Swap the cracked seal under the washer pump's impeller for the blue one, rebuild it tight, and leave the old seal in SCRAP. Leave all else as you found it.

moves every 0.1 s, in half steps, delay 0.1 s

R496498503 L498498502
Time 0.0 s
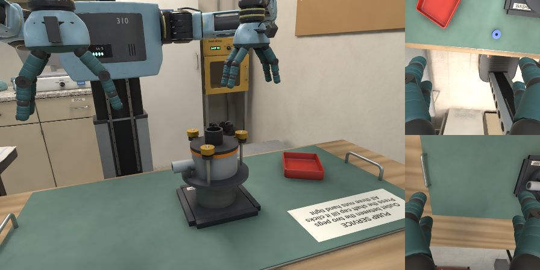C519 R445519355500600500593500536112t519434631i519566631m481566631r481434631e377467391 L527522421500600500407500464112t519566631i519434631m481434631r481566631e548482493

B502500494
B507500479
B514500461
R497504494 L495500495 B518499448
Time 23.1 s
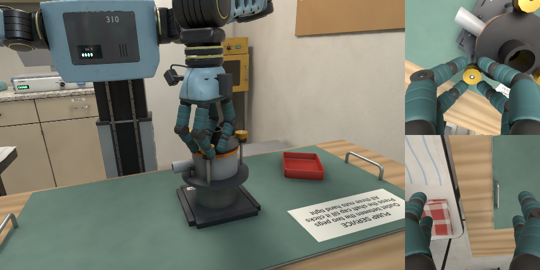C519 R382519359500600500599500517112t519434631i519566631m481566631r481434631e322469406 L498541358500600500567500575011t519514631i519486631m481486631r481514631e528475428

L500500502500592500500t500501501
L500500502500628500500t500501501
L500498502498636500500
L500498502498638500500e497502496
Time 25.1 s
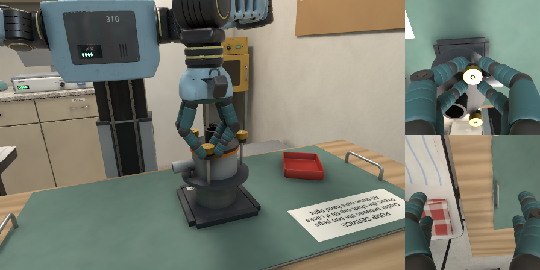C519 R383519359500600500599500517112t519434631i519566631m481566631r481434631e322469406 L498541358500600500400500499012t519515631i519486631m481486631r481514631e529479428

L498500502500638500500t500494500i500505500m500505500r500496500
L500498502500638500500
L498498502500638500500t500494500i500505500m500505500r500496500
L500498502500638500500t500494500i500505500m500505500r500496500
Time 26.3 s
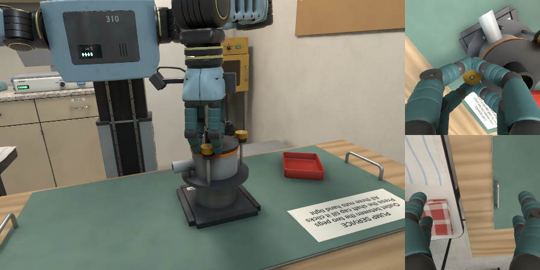C519 R382519359500600500599500517112t519434631i519566631m481566631r481434631e322469406 L498541358500600501505499600000t519502630i519495631m481496631r481505630e529480428

L500498502498366500500t499474482i500538467m500538467r500463469
L500498502498362500500t499472478i500541461m500541461r500460463
L500498502500362500500t499469475i500544456m500543456r500458458
L500498502500362500500r500458459e495494497
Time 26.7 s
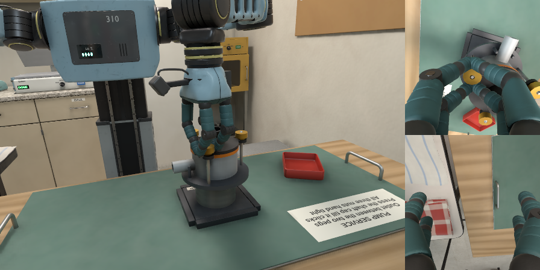C519 R382519359500600500599500517112t519434631i519566631m481566631r481434631e322469406 L498541358500600500430500572000t519502630i519495631m481496631r481505630e529480428

L500498502500362500500
L501498504498362500500
L501498504498362500500i500545455
L501498504500362500500
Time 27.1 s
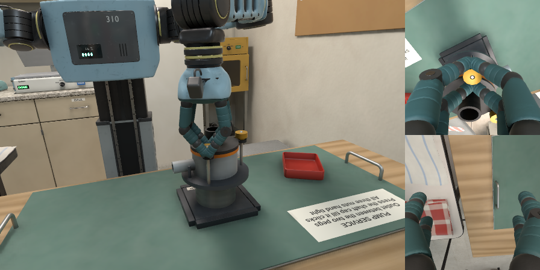C519 R382519359500600500599500517112t519434631i519566631m481566631r481434631e322469406 L498541358500600500400500507000t519502630i519494632m481496630r481505630e529479428

L500498502500362500500e496492499
L501498504500362500500
L501498504500362500500
L501498504500362500500
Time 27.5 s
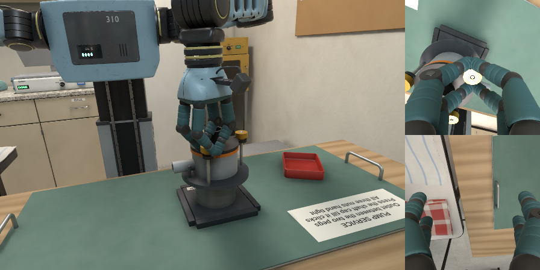C519 R382519359500600500599500517112t519434631i519566631m481566631r481434631e322469406 L498541358500600500435500424000t519502630i519494632m481496630r481505630e529478428

L500498502500362500500
L500498502500362500500
L500498502500362500500e493492495
L501498504500362500500
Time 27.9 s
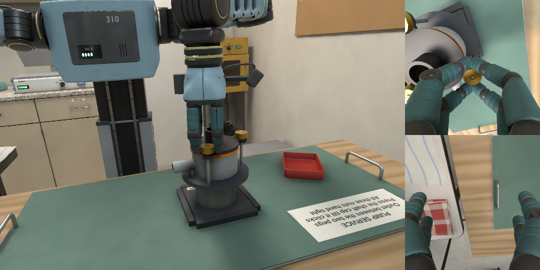C519 R383519359500600500599500517112t519434631i519566631m481566631r481434631e322469406 L498541357500600500513500401000t519502630i519494632m481496630r481505630e529478427

L501498504500362500500
L500498502498362500500
L500498502500362500500
L501498504500362500500
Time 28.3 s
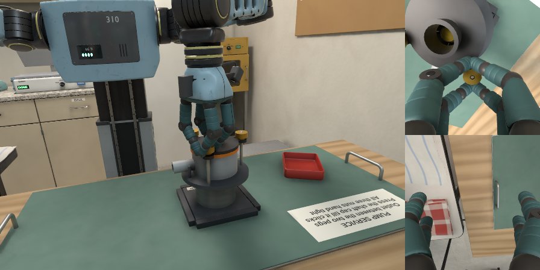C519 R383519359500600500599500517112t519434631i519566631m481566631r481434631e322469406 L498541357500600500582500443000t519502630i519494632m481496630r481505630e529477428

L501498504500362500500
L500498502500364500500e496492499
L500498502500362500500
L500498502500362500500
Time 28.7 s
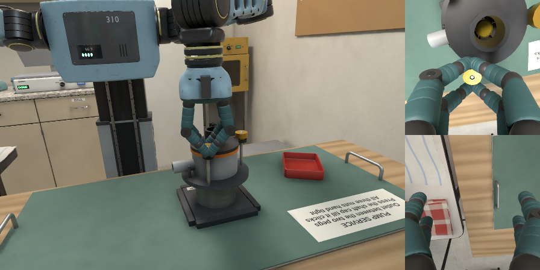C519 R383519359500600500599500517112t519434631i519566631m481566631r481434631e322469406 L498541357500600500597500523000t519502630i519494632m481496630r481505630e528475427

L501498504500370500500t500470476m500543457
L500498502498408500500t500478484i500537470m500534471r500466473
Lt500496496i500514490m500512491r500488492
Lt500510501i500494499m500492500r500507500
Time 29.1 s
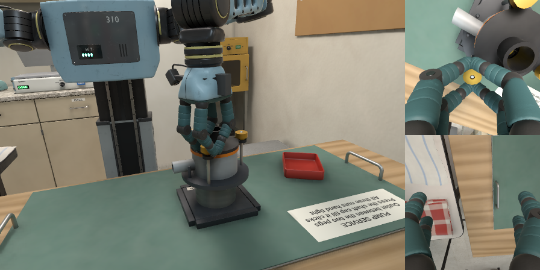C519 R383519359500600500599500517112t519434631i519566631m481566631r481434631e322469406 L498540357500600500567500574000t519504629i519494631m481495630r481505630e528475428

L501498504t500510502i500492500m500490501r500509501
hold
Li500494501m500495501
Li500497500
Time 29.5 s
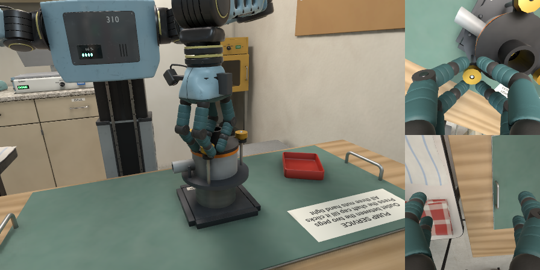C519 R383519359500600500599500517112t519434631i519566631m481566631r481434631e322469406 L498540358500600500567500575010t519513631i519487631m481487631r481513631e528475428

Li500499500
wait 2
L500500502500542500500
L500500502500586500500
L500500502500618500500
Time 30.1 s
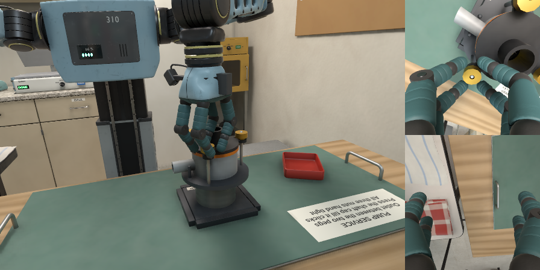C519 R383519359500600500599500517112t519434631i519566631m481566631r481434631e322469406 L498540358500600500575500566011t519513631i519486631m481486631r481514631e528475428

L500500502500626500500e498502498
L498498502500628500500
L498498502500630500500
L498498502500630500500
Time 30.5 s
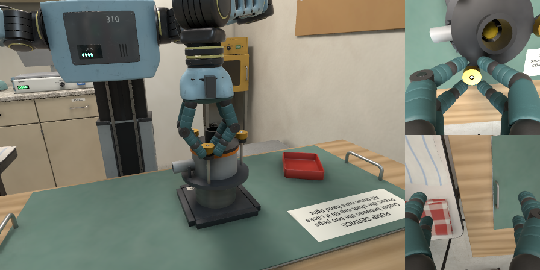C519 R383519359500600500599500517112t519434631i519566631m481566631r481434631e322469406 L498541357500600500600500496011t519514631i519486631m481486631r481514631e528476428

L501498504500628500500
L501498504500628498500
L501500504500628498500
L500500502500630498500
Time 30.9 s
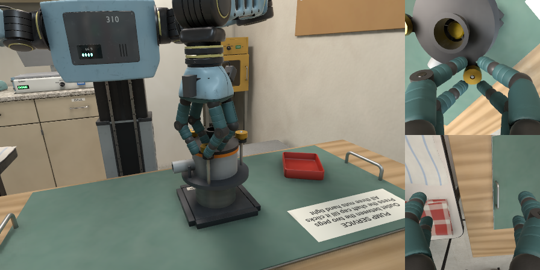C519 R383519359500600500599500517112t519434631i519566631m481566631r481434631e322469406 L498540358500600500568500427011t519514631i519486631m481486631r481514631e529477428

L498500502500628500500e495500495
L500500502500628500500
L500498502500628500500
L500498502500630500500
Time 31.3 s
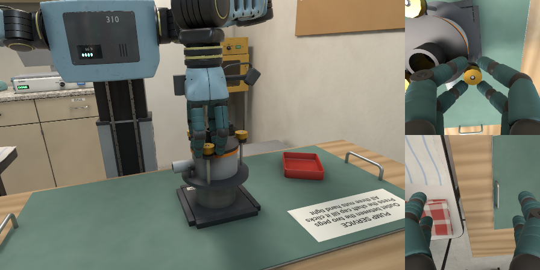C519 R382519359500600500599500517112t519434631i519566631m481566631r481434631e322469406 L498541358500600500497500400011t519514631i519486631m481486631r481514631e529477428

L500498502500630500500t500494500i500505500m500505500r500496500
L501500504500628500500
L501500504500628500500t500494500m500505500r500495500
L501500504500628500500t500494500i500505500m500505500r500495500
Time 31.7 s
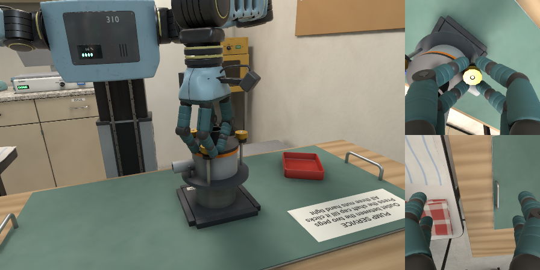C519 R383519359500600500599500517112t519434631i519566631m481566631r481434631e322469406 L498541358500600500427500431003t519509632i519490631m481490631r481511631e529479428

L500498502500630500500i500505500m500505500r500495500
L498498502500628500500i500505500r500495500e498502498
L498498502500622500500t499492496i500511495m500510495r500490496
L498498502500586500500t499483490i500524486m500524486r500477487
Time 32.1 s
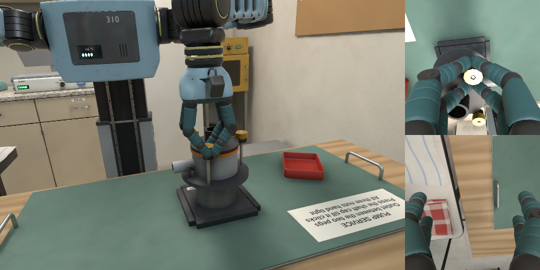C519 R383519359500600500599500517112t519434631i519566631m481566631r481434631e322469406 L498541358500600500400500502000t519505632i519492632m481494632r481507631e529479428

L500498502500538502500t500477485i500534476m500533476r500468477
L501498504500470502500t500468474i500545456m500544457r500456457
L501498504498418500500t500472479i500541464m500539465r500460465
L501498504500384500500t500477484i500536472m500534473r500466473
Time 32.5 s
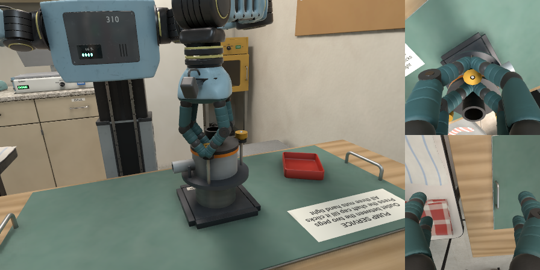C519 R383519359500600500599500517112t519434631i519566631m481566631r481434631e322469406 L498541358500600500401500517000t519503630i519494631m481496630r481505630e529479428

L500498502500374500500t499474482i500539467m500537468r500463469e495492497
L500498502500372500500t499471478i500542461m500540462r500459463
L500498502500372500500t499469475i500545456m500543457r500457458
L501498504500372500500t500469475
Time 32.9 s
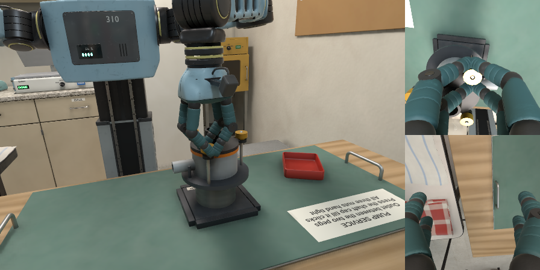C519 R382519359500600500599500517112t519434631i519566631m481566631r481434631e322469406 L498541357500600500416500445000t519503630i519494631m481496630r481505630e529478428

L501498504500370500500
L500498502500370500500
L500498502500370500500
L500498502500372500500e493494493
